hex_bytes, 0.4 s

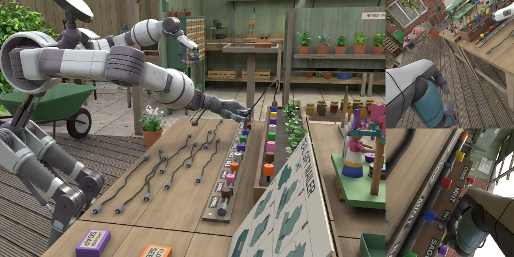R 216 402 1489, 63 20 -75, 77 1 64, 0, tips 25 50 133, 28 65 135, 8 54 90. L -23 266 2168, -1 100 0, -92 0 39, 9, tips 24 -37 133, 26 -79 135, 9 -54 93. Base. Camera 499, 0 28 96, 100 1 0

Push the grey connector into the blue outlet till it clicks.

841803829800800800FFF8048237DD8077D97ED80480B7BE800800800800800800EC1800800800800800800800800800800800800
